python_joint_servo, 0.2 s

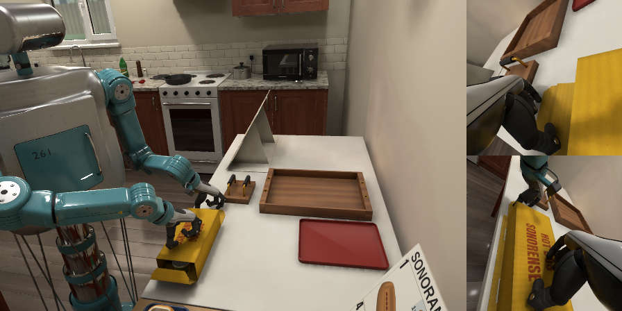R joints 64 -8 -86 57 78 -46 -29, 424 172 60, 1 0 -100, 7 100 1, 28, tips 16 17 107, 16 76 107, 6 43 74. L joints -12 11 3 119 -20 -96 75, 299 373 -1, -1 -8 -100, -23 -97 8, 29, tips 16 -17 107, 16 -79 107, 6 -44 75. Torso joints 417. Base. Camera 1086 -250 670, -66 63 -41, 71 70 -7
right.servo_j([1.110, -0.134, -1.501, 0.986, 1.359, -0.807, -0.499])
right.gripper.move(0.028)
right.move_thumb(0.016, 0.017, 0.107)
right.move_index(0.016, 0.076, 0.107)
right.move_middle(0.006, 0.043, 0.074)
left.servo_j([-0.217, 0.197, 0.045, 2.075, -0.351, -1.672, 1.302])
left.gripper.move(0.029)
left.move_thumb(0.016, -0.017, 0.107)
left.move_index(0.016, -0.079, 0.107)
left.move_middle(0.006, -0.044, 0.075)
torso.move(0.417)
base.move(0.000, 0.000, 0.000)

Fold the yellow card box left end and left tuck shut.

right.servo_j([1.097, -0.143, -1.503, 0.953, 1.367, -0.804, -0.530])
right.gripper.move(0.030)
right.move_thumb(0.015, 0.016, 0.107)
right.move_index(0.015, 0.080, 0.109)
right.move_middle(0.006, 0.043, 0.075)
left.servo_j([-0.207, 0.196, 0.041, 2.067, -0.347, -1.671, 1.299])
left.gripper.move(0.028)
left.move_index(0.016, -0.077, 0.107)
left.move_middle(0.007, -0.044, 0.074)
